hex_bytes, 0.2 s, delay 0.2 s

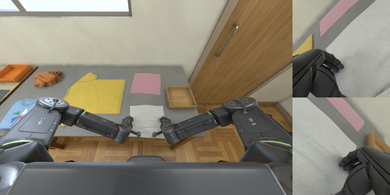R 105 653 229, 0 100 2, 0 -2 100, 63, tips 13 -2 104, 17 74 106, 3 74 105, -11 72 102, -23 73 91. L -103 654 232, 0 100 2, 0 2 -100, 65, tips 12 2 104, 18 -74 105, 3 -76 105, -11 -73 102, -23 -74 91. Base. Head 0 54. Camera 1446, 0 81 58, 100 0 0

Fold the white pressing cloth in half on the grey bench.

8008008008008008009CB7F97EE7FD8007E17FA8007CB8078007B28007F97AC8018008008008008008004597FD8AA7FA80A7838008017AB8008007A58008017B97FA800800800800800
